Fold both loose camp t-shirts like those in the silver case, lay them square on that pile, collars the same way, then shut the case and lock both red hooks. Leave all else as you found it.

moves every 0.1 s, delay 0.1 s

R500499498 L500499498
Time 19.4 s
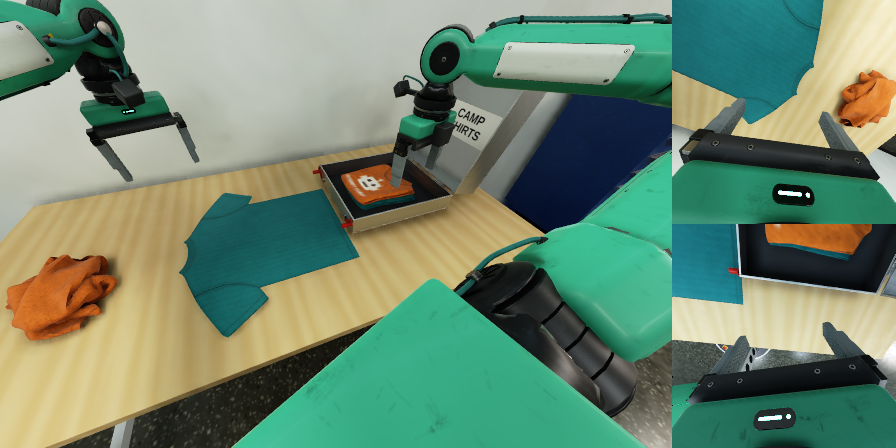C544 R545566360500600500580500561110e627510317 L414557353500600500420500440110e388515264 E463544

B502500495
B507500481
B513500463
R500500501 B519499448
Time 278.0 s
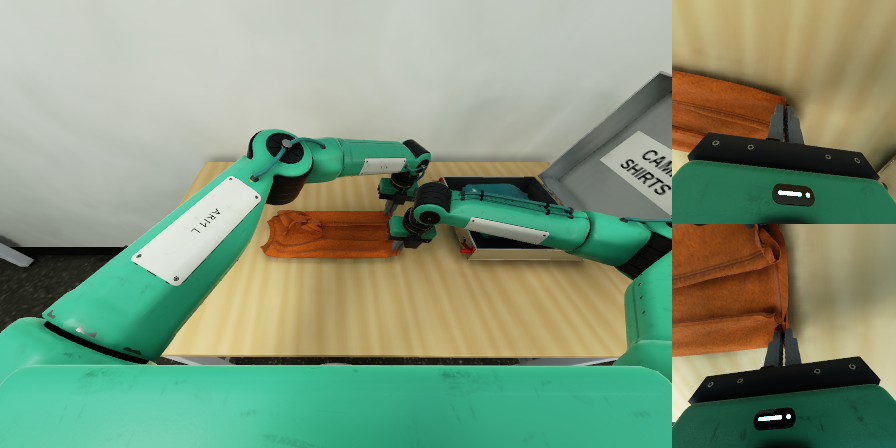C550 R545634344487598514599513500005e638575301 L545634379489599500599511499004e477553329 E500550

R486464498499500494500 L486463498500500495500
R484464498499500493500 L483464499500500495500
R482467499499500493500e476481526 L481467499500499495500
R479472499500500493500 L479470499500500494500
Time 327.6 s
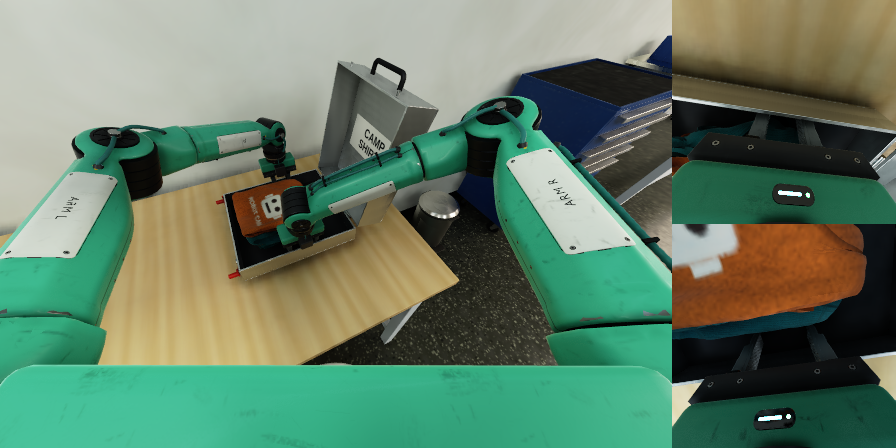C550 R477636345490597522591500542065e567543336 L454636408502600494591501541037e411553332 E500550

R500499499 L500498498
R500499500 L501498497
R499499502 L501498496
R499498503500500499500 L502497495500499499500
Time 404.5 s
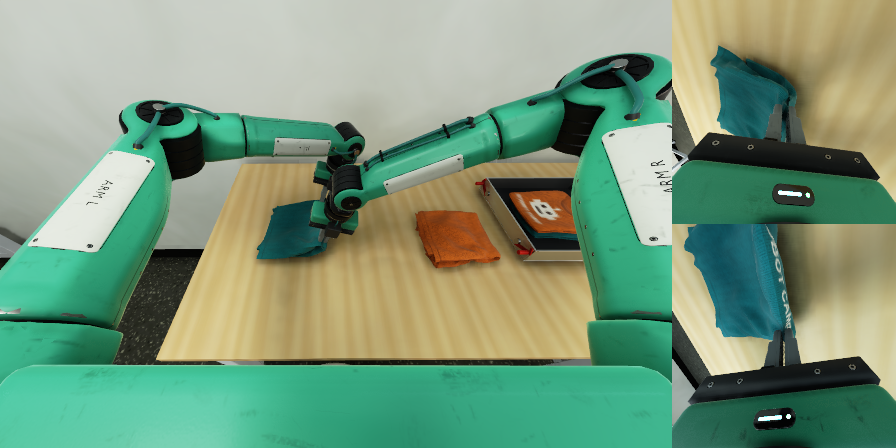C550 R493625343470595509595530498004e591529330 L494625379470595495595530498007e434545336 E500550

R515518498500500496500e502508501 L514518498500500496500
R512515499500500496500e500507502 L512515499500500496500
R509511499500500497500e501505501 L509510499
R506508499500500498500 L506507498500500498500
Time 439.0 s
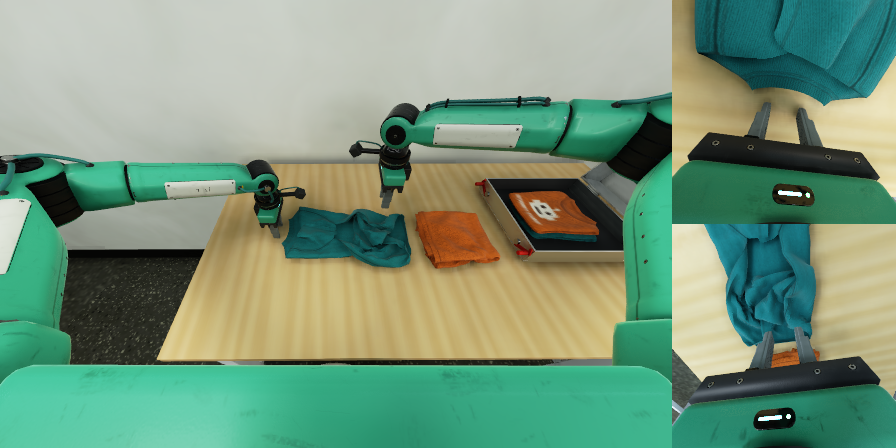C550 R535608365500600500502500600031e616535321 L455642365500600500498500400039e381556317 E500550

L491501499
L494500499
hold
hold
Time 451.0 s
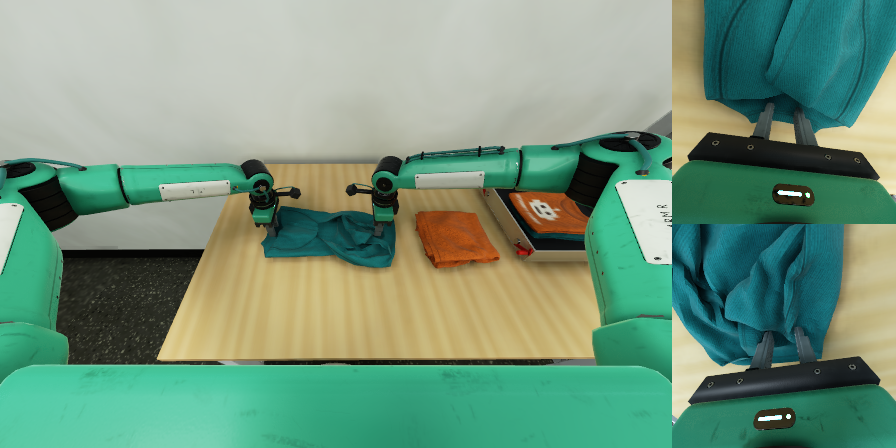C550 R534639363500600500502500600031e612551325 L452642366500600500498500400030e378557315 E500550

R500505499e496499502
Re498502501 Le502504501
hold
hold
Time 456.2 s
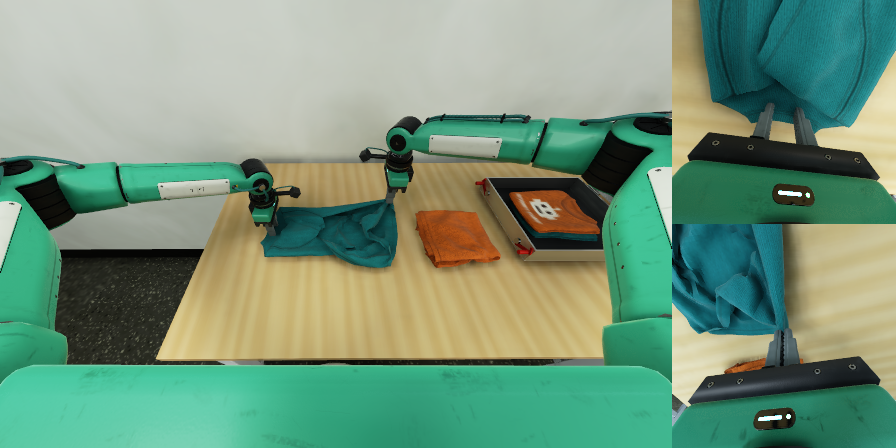C550 R543621380500600500502500600002e614543324 L451641366500600500498500400030e378556316 E500550

R507505520
R507506520
R506508518
R505507515
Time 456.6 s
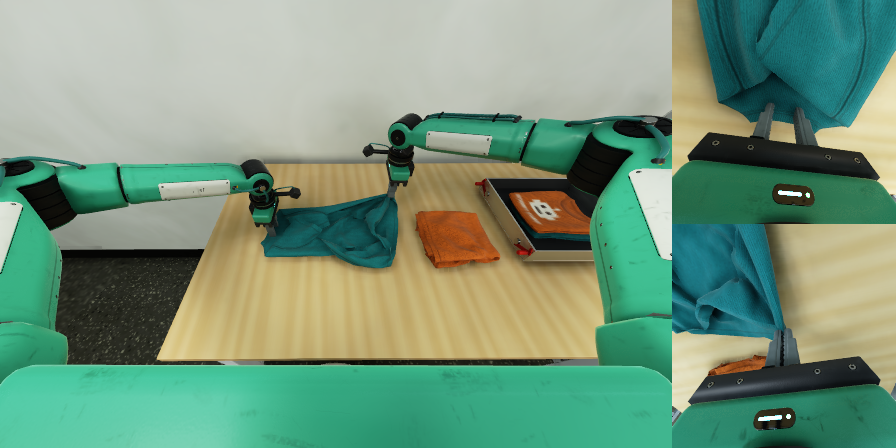C550 R546624389500600500502500600002e611545326 L452642366500600500498500400030e379557316 E500550

R503506511
R502504508
R501503504
hold
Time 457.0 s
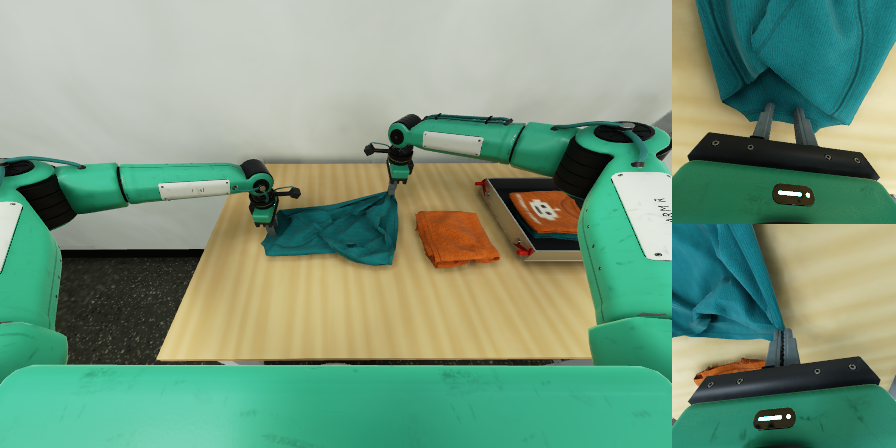C550 R547627395500600500502500600002e608548327 L451642366500600500498500400030e379557316 E500550

hold
hold
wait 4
L500494499
L500488498
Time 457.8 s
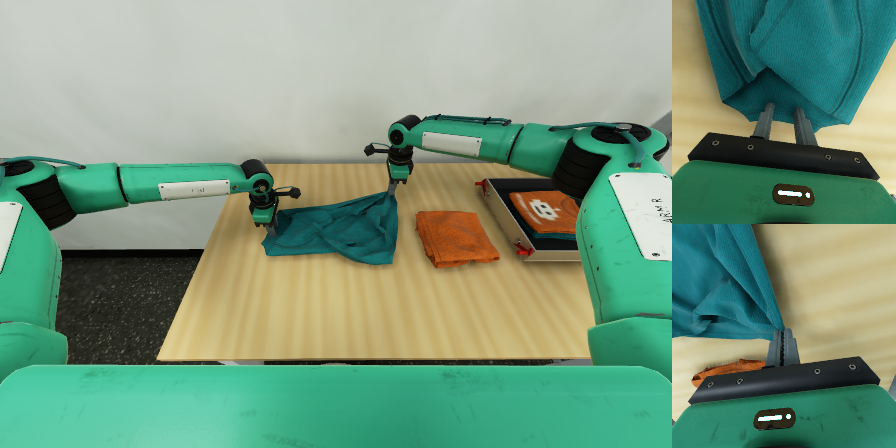C550 R547627395500600500502500600002e608548327 L451641366500600500498500400030e379557316 E500550

L501480498500499500500
L502475498
L504472498
L508472497499500499500
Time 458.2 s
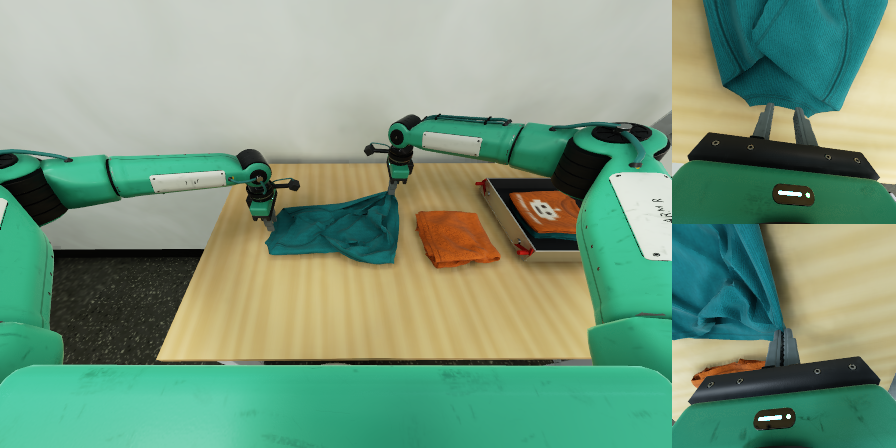C550 R547627395500600500502500600002e608548327 L452633365500600500499500400030e378553315 E500550

L515474494
L523476490
L531478486
L537479484e523487515
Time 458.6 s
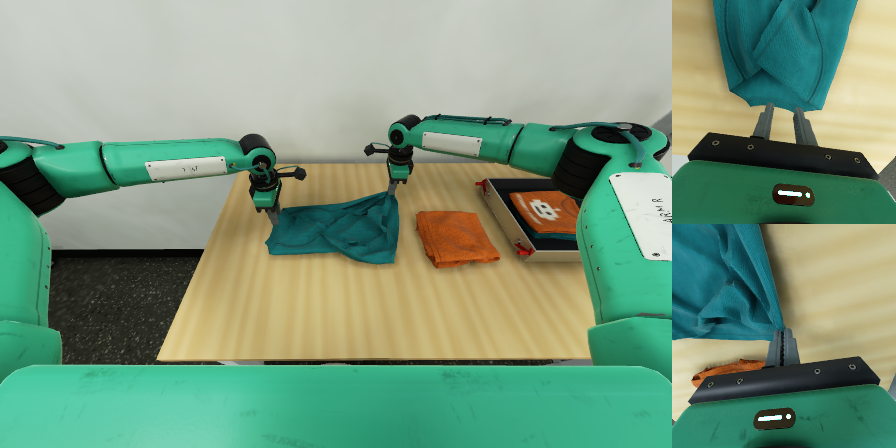C550 R547627395500600500502500600002e608548327 L459622362500600499499499400030e379549316 E500550

L541482482e527489517
L543485482
L543488481500500500500
L542492482500500500503
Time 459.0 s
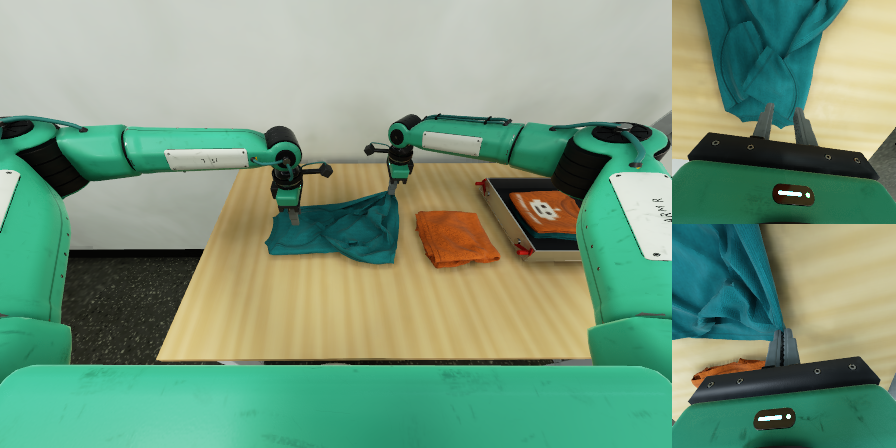C550 R547627395500600500502500600002e608548327 L477615355500600499498499400030e389544322 E500550

L541495485
L539498487
L537499487
L537500487e535500512
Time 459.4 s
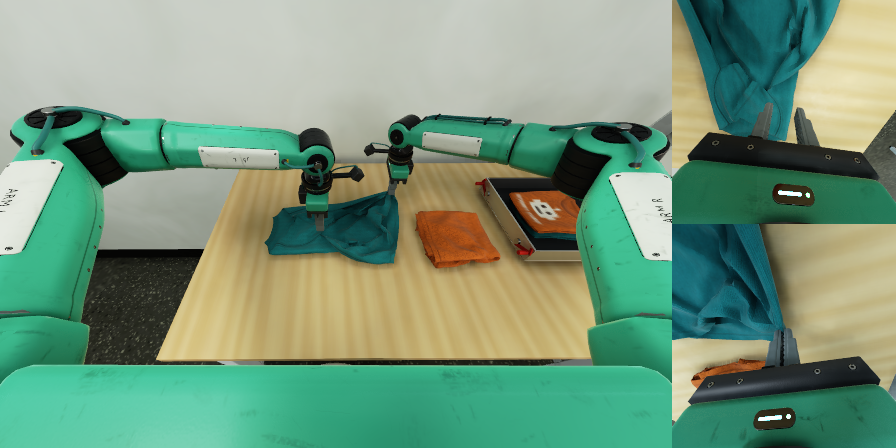C550 R547627395500600500502500600002e608548327 L494614349500600499499499400033e402544329 E500550

L537501488e536500511
L537502489
L538504489
L538505489
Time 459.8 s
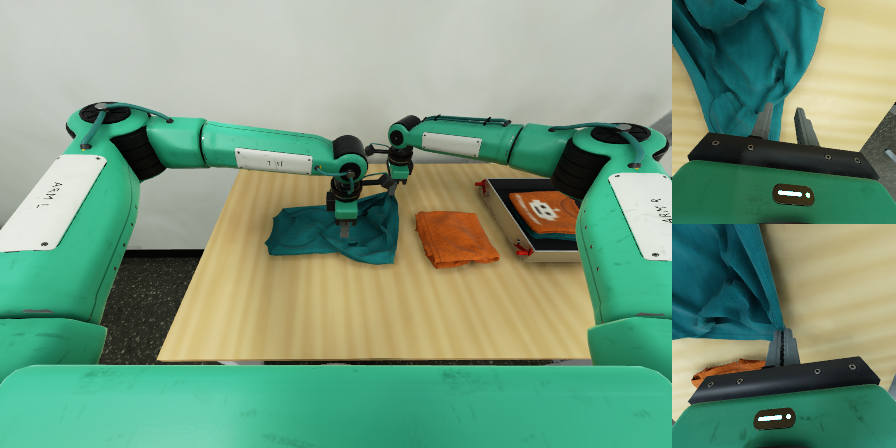C550 R547628395500600500502500600002e608549327 L510615345500600499498499400033e417544334 E500550

L538506489
L537508490
L533509491
L527508493
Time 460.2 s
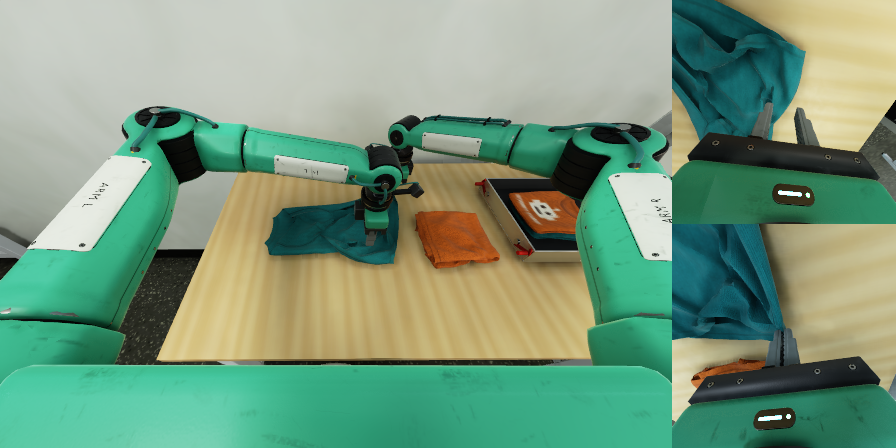C550 R547628395500600500502500600002e607549327 L526619341500600499498499400033e433547336 E500550

L519506495
L513505496
L507502497
L502500498
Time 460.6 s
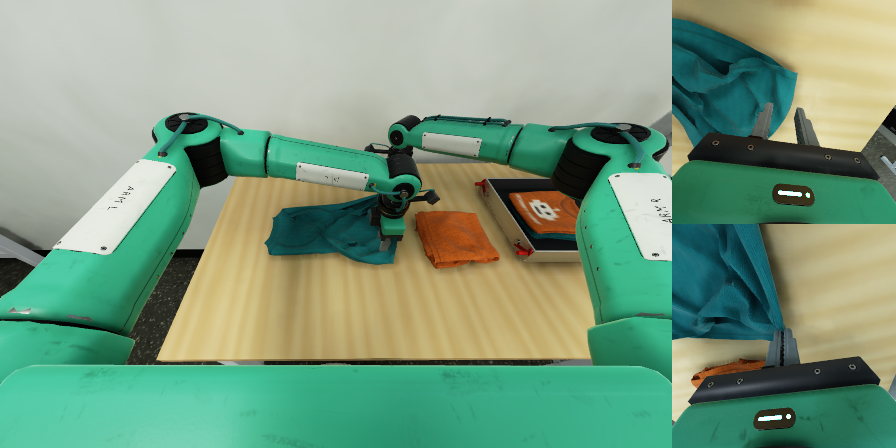C550 R547628395500600500502500600002e607549327 L534622339500600499498499400033e442549336 E500550

hold
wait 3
L498499499
hold
hold
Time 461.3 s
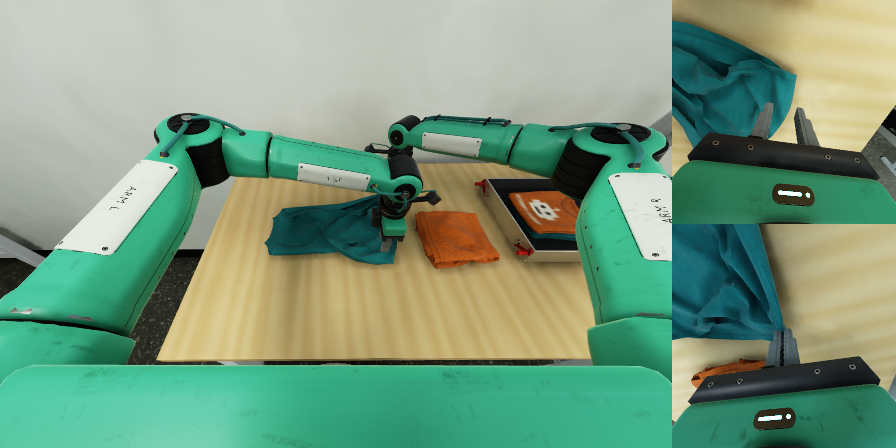C550 R547628395500600500502500600002e607549327 L534622339500600499498499400033e443549336 E500550

hold
L504505497
L509512495501500500500
L511519494501501500500
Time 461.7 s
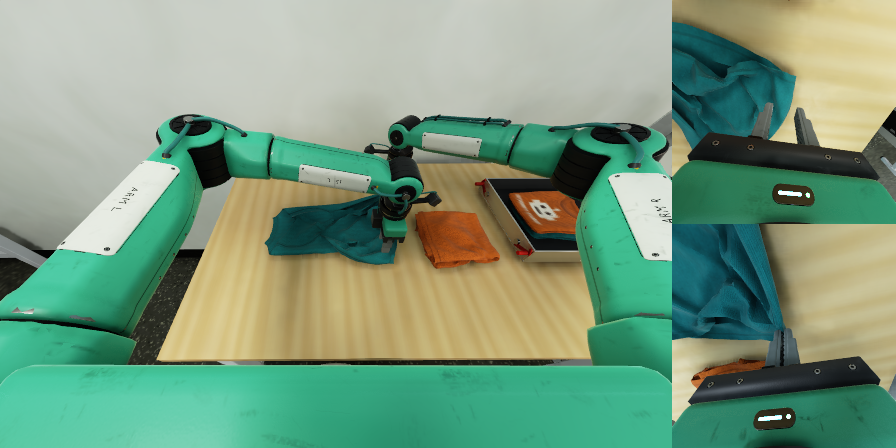C550 R547628395500600500502500600002e608549327 L535623338500600499499499400033e443550336 E500550

L511523495
L509526496
L506526498501500500500
L502523499
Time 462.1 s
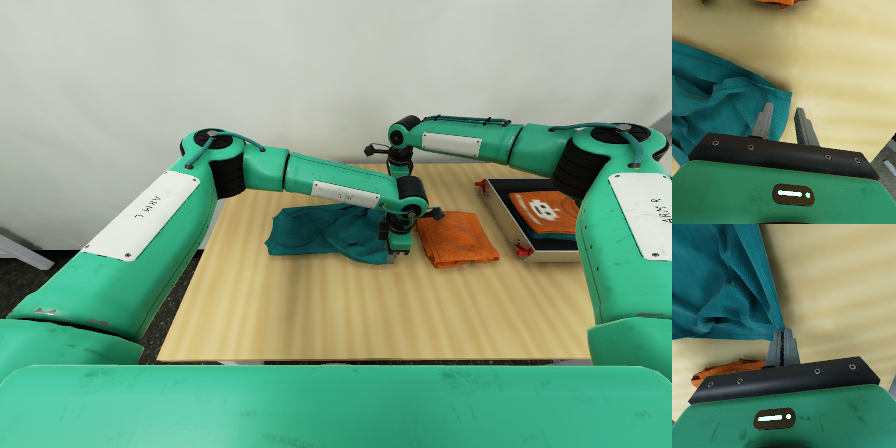C550 R547628395500600500502500600002e607549327 L540634337500600500498500400033e449556336 E500550

L501519499
L500511499
hold
hold
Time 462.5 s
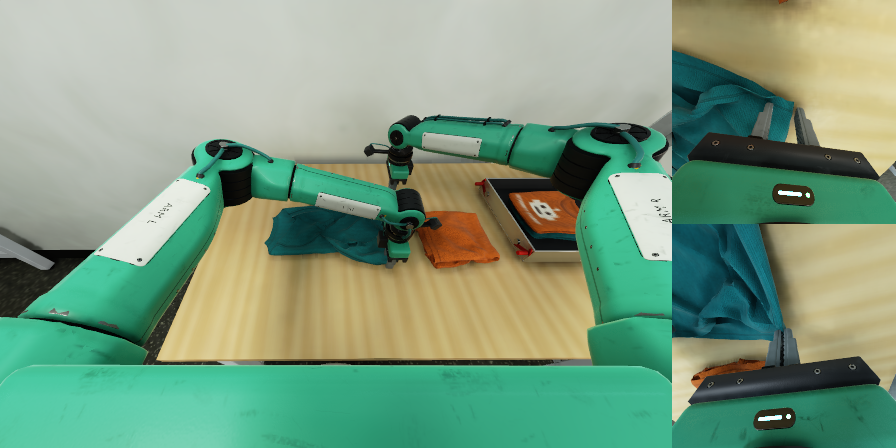C550 R547628395500600500502500600002e607549327 L541641337500600500498500400033e451560335 E500550

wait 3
L499500499
L499501499
L499502499
L500502499
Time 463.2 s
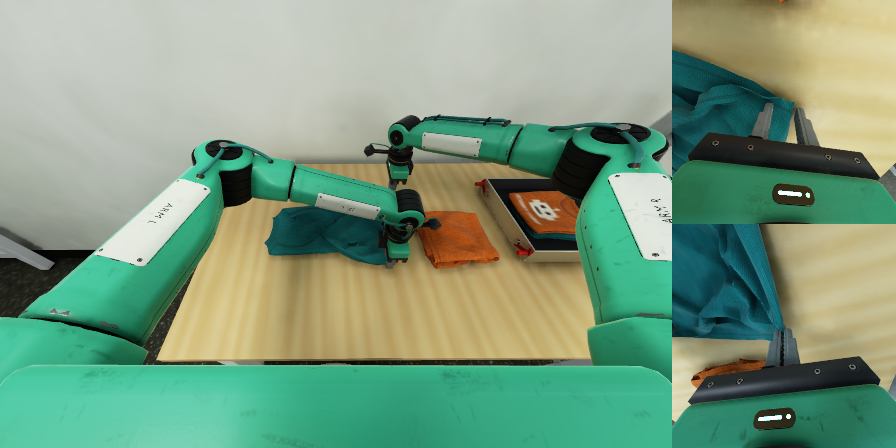C550 R547628395500600500502500600002e607549327 L541641337500600500498500400033e451561336 E500550

L500502499
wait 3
L499502499
L499501500499500500495
hold
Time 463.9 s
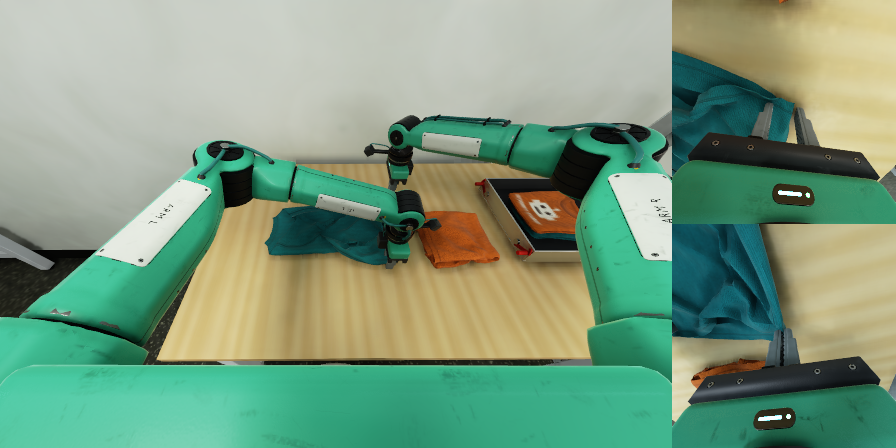C550 R547628395500600500502500600002e607549327 L541641337500600501498501400033e451561336 E500550

L499502501500500500495
hold
L499501501500500500493
hold
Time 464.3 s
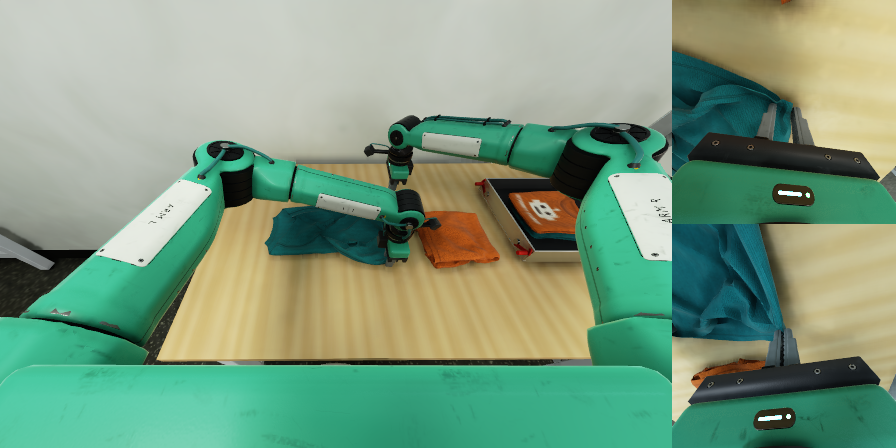C550 R547628395500600500502500600002e607549327 L541641337500600501498501400023e451561336 E500550

L499501501499500500497
L499502502
hold
hold
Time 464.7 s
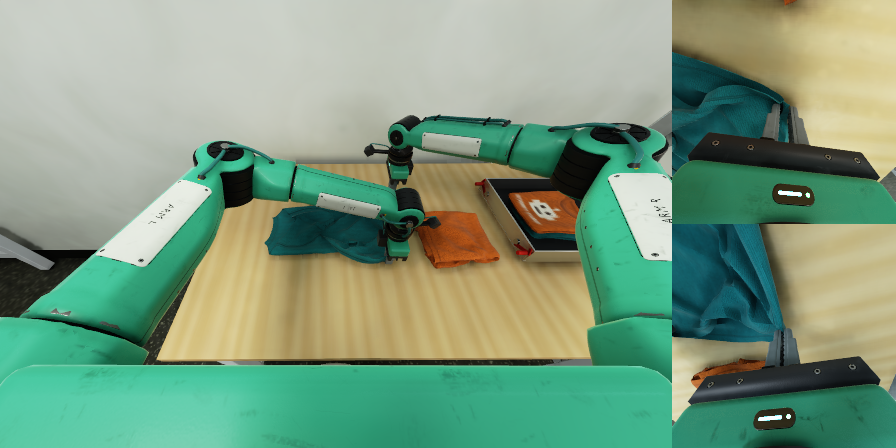C550 R547628395500600500502500600002e607549327 L541641338500600500498500400013e451561336 E500550

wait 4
L499502500500500500494
L499502500500500500494
hold
hold
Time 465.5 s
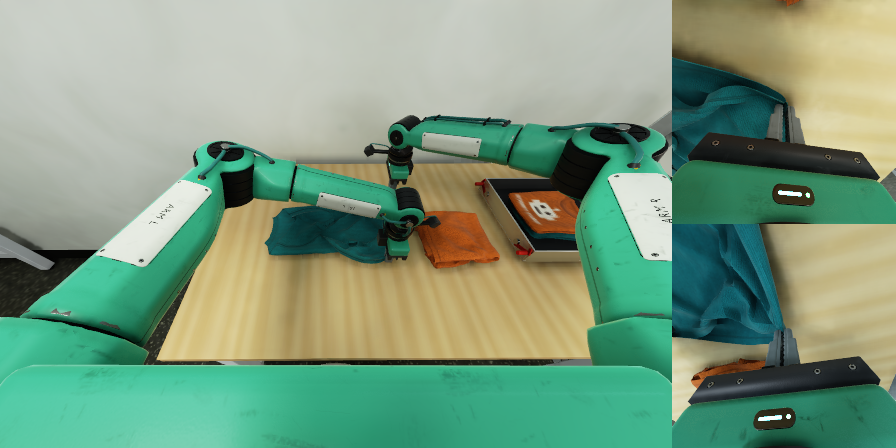C550 R547628395500600500502500600002e607549327 L541641339500600500498500400006e451561336 E500550

hold
hold
hold
hold
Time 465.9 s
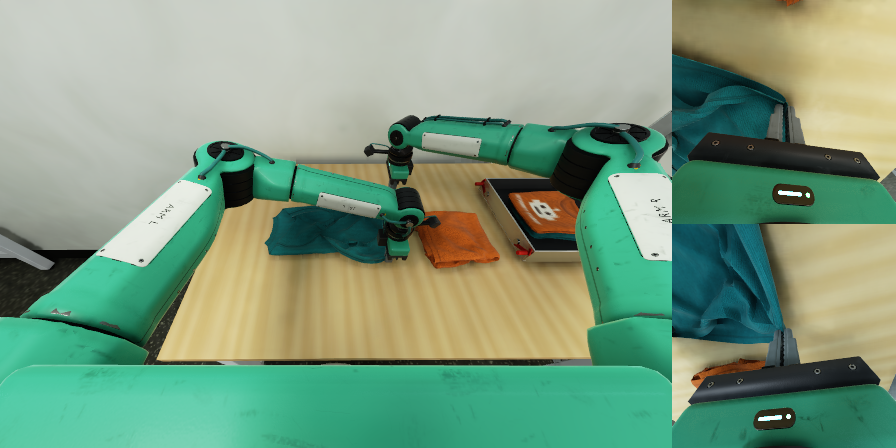C550 R547628395500600500502500600002e607549327 L541641339500600500498500400006e451561336 E500550

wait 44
R499498499 L498500498
R499497499 L498498497
R499496500 L499496497
R499496500 L499494497500500500495
R498496499 L499493497
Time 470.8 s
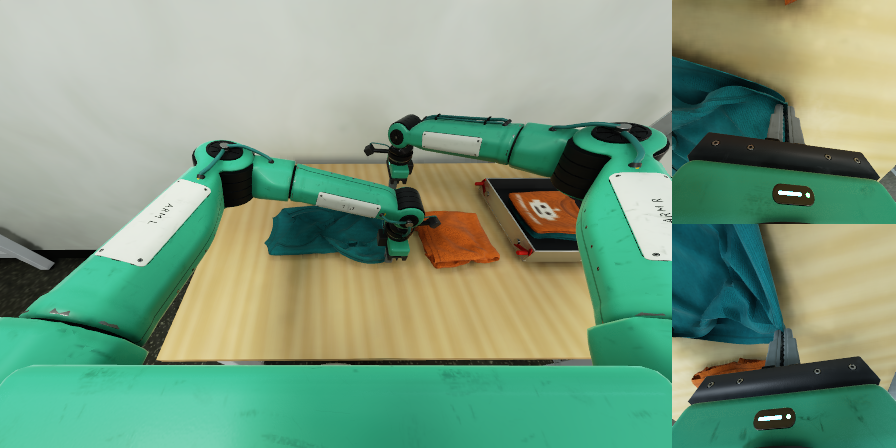C550 R547627395500600500502500600002e607548327 L541641338500600500498500400005e451561335 E500550

R498496499 L499494498
L499494498
R499497500 L499494497
R499496500 L499493497
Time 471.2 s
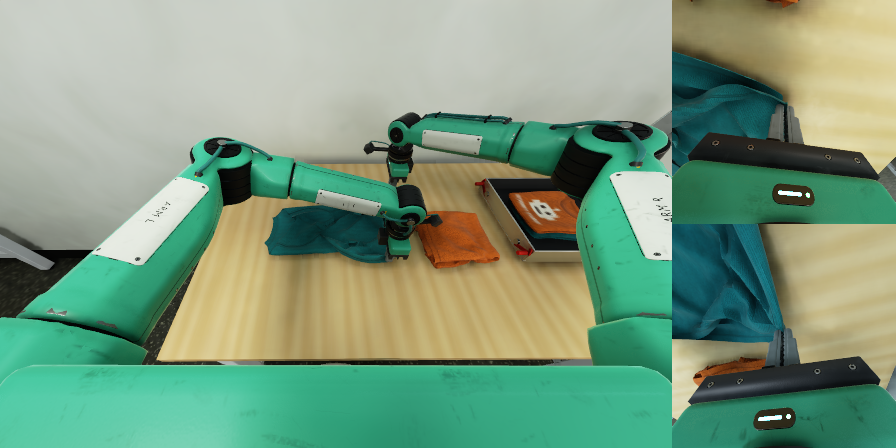C550 R547626395500600500502500600002e607548327 L541638338500600500498500400003e451559336 E500550

R498496500 L499493498
R498496499 L499494498
R498496499 L499494497
R499496500 L499493497
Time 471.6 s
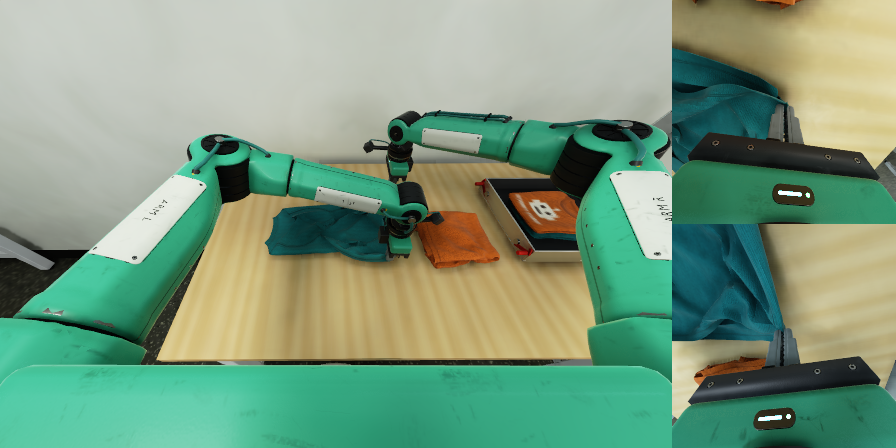C550 R546625396500600500502500600002e607547327 L541636337500600500498500400003e450558336 E500550

R499496500 L500493498
R498496500 L500493498
R498496499 L499494497
R499496499 L498494497
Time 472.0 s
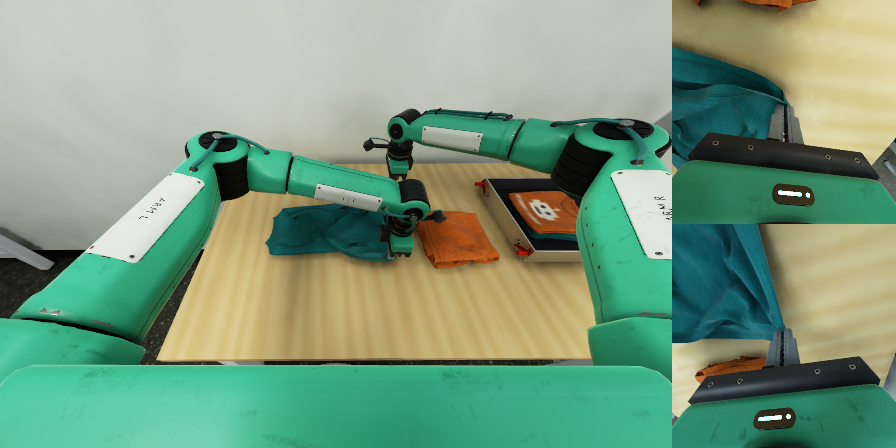C550 R546624396500600500502500600002e607547327 L541633336500600500498500400003e450556336 E500550

R499496500 L499494497
R498496500 L499493497
R498496500 L499493497
R498496499 L499494497
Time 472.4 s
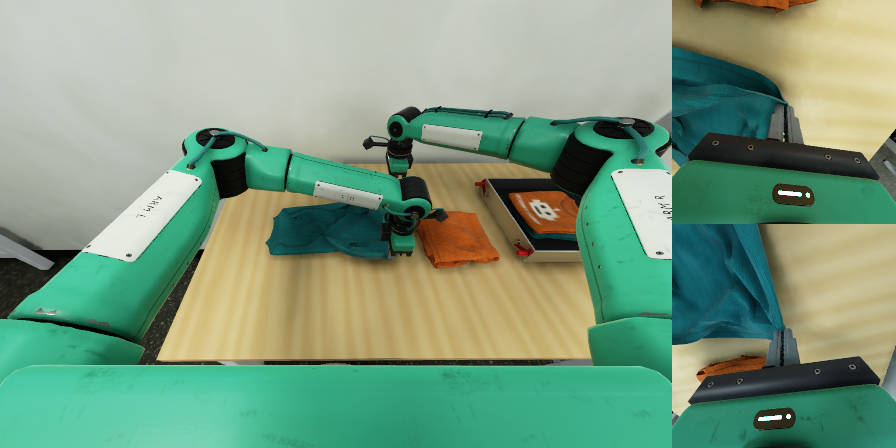C550 R546623396500600500502500600002e606547327 L541631335500600500498500400003e450555336 E500550

R498495499 L499494497
R498495500 L499493498
R498496500 L499493498
R498496500 L499494497
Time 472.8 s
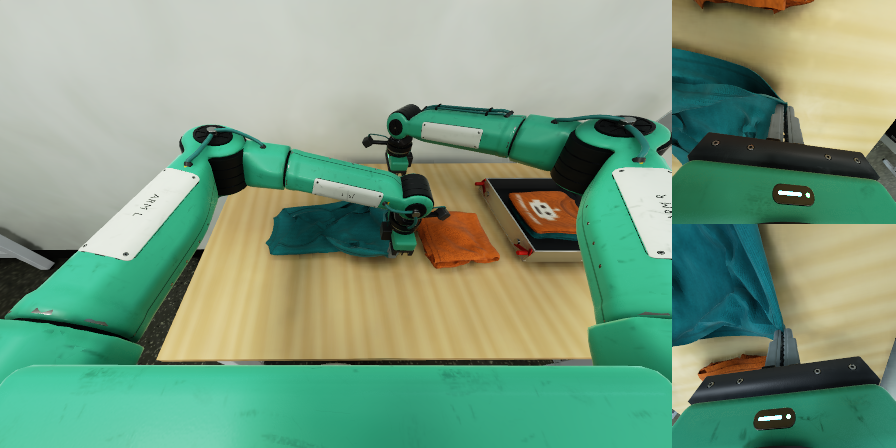C550 R545621396500600500502500600002e606546328 L540629335500600500498500400003e450554336 E500550

R498496500 L499494497
R498495499 L499493497
R498495499 L499493497
R498496500 L499494497
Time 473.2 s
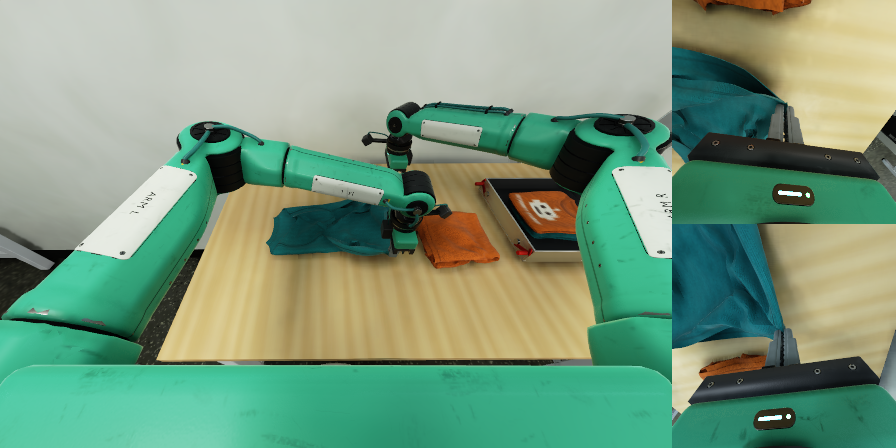C550 R545620397500600500502500600002e606546328 L540626334500600500498500400003e449552336 E500550

R498496500 L498494497
R498496499 L498494498
R497495499 L498494498
R497495499 L498493497
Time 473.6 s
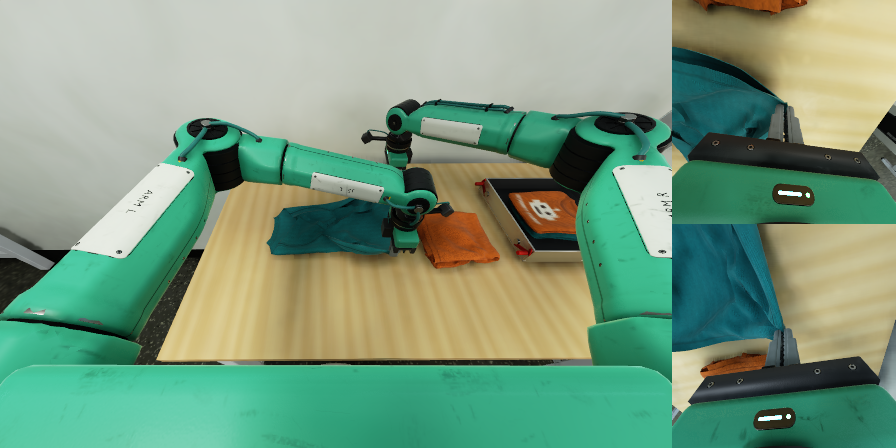C550 R545619397500600500502500600002e605545328 L540624333500600500498500400003e449551336 E500550

R498495500 L498493497
R498495500 L499494497
R498495500 L499494497
R498496500 L498493497
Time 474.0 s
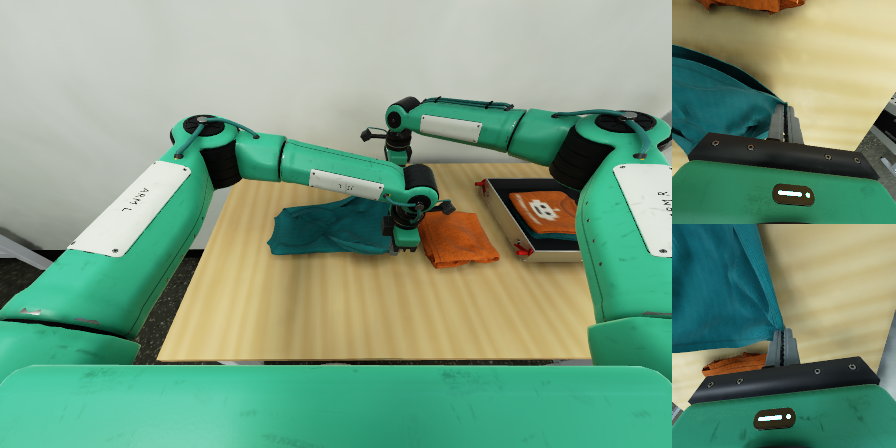C550 R544617397500600500502500600002e605544328 L540622332500600500498500400003e449550336 E500550

R498496499 L498493497
R497495499 L498494497
R497495500 L498494497
R497495500 L498494497
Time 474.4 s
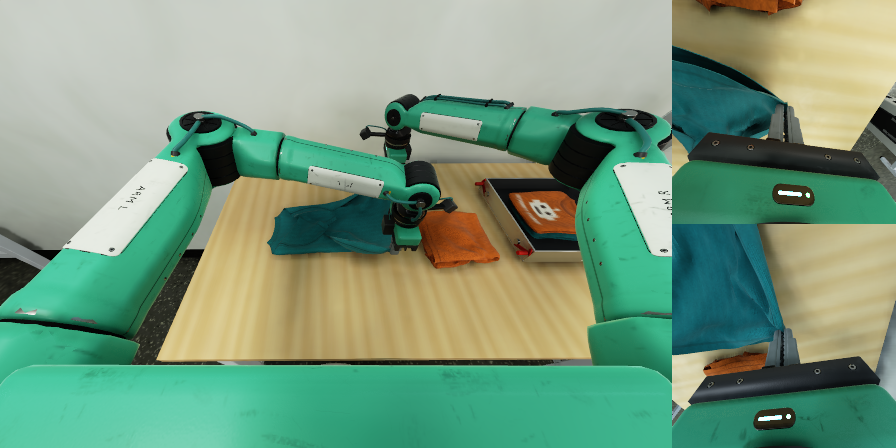C550 R543616398500600500502500600002e604544328 L540619331500600500498500400003e448548336 E500550

R498495500 L498494497
R498495499 L497494497
R498495499 L497494497
R497495500 L498493497
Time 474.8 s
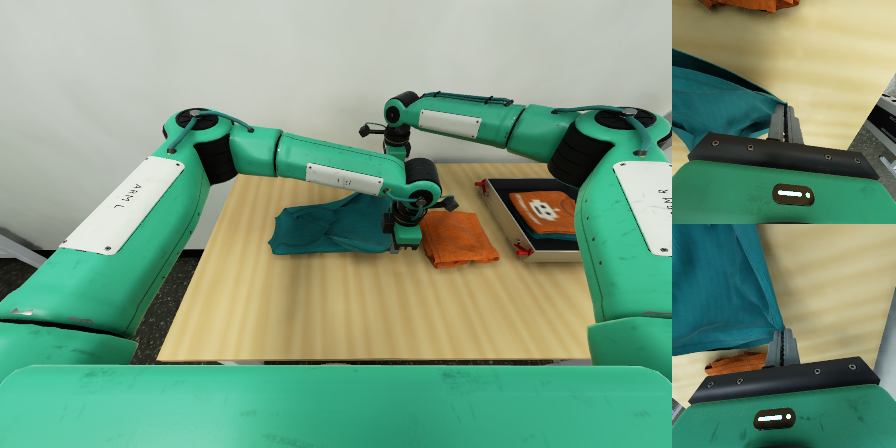C550 R543614398500600500502500600002e604543328 L539617331500600500498500400003e447547336 E500550

R497495500 L498493497
R497495500 L498494497
R497494499 L498494497
R497494499 L498494497
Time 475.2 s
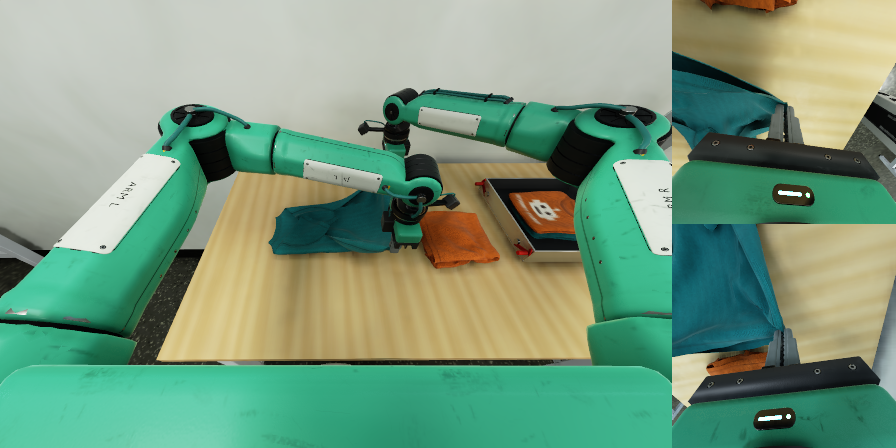C550 R542613398500600500502500600002e603543329 L538615330500600500498500400003e447546336 E500550

R497495500 L498494497
R497495500 L497494497
R497495500 L497494497
R497495499e494496502 L497494496
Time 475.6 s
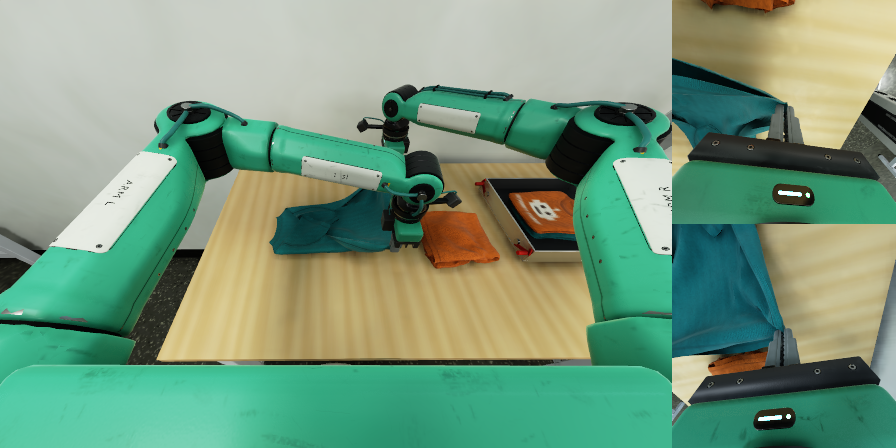C550 R541611399500600500502500600002e602542329 L538612329500600500498500400003e446544336 E500550

R497495499 L497494496
R497495500 L497494497
R497494500 L498493497
R497494500 L498494497
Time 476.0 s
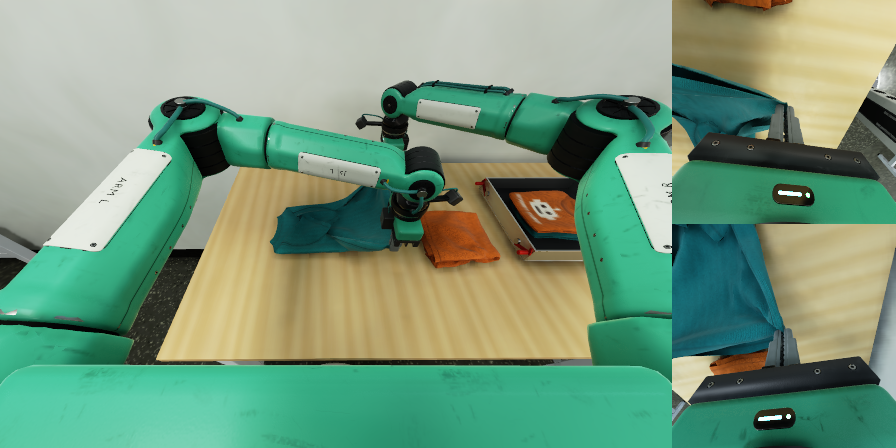C550 R540609399500600500502500600002e601540329 L537610328500600500498500400003e445543336 E500550

R497494500 L497494497
R498496499 L497495497
hold
R499498499
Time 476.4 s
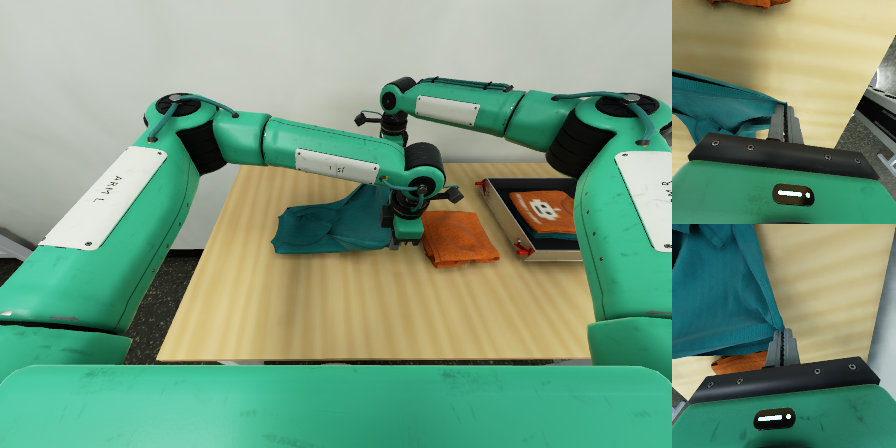C550 R539607399500600500502500600002e600539329 L536608327500600500498500400003e444542336 E500550

hold
R499499499
hold
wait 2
R502503499 L502503499
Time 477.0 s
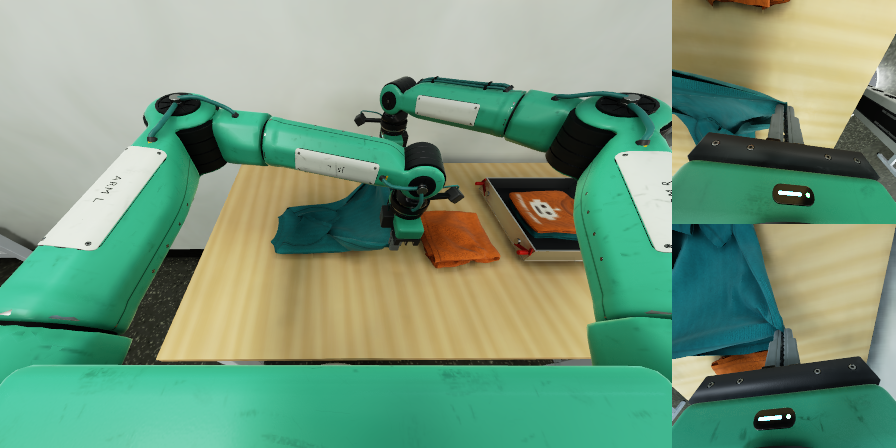C550 R539607399500600500502500600002e600539329 L536608327500600500498500400003e445542336 E500550

R505508499 L506507499
R509515499 L510514499500499499500
R512520499500500500500 L512519499
R512523498 L512522498
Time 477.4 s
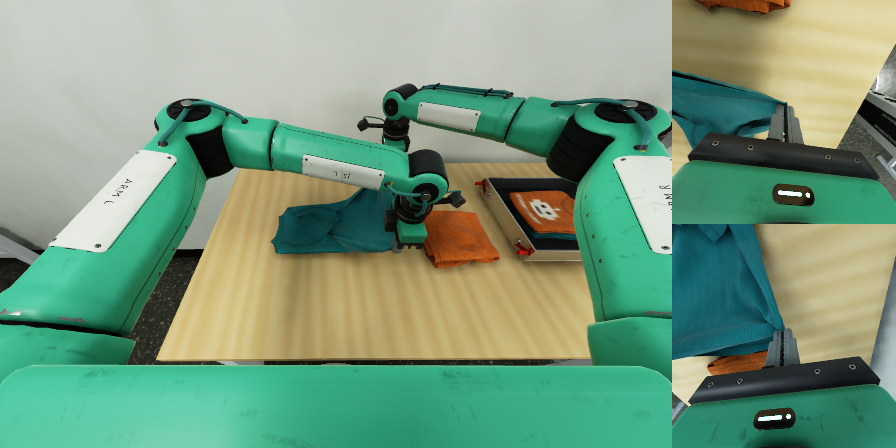C550 R542612399500600500502500600002e602541329 L539612327500600500498500400003e447544336 E500550

R511524498 L512522498500500500500
R511524498e503513500 L512523499
R510525499e501511500 L511524499
R509524499 L509525499
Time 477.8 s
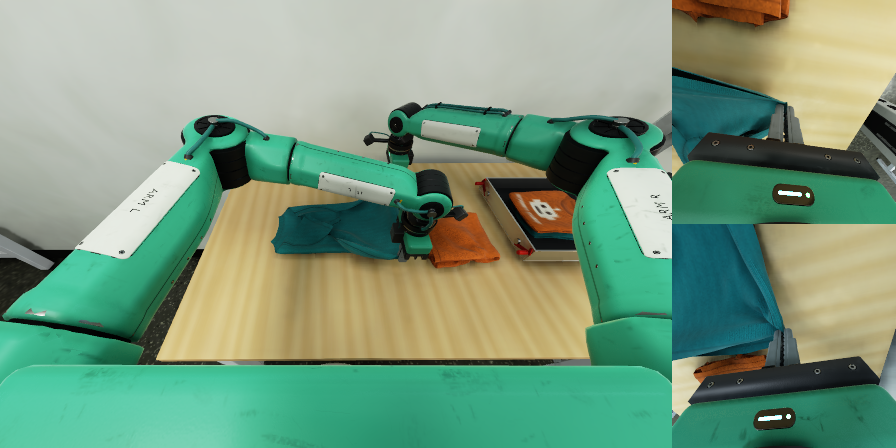C550 R547623399500600500502500600002e605547328 L545622327500600500499500400003e453550336 E500550

R508525498 L509525499
R507524498 L508524499
R507523498 L507524498
R505519498 L505519498
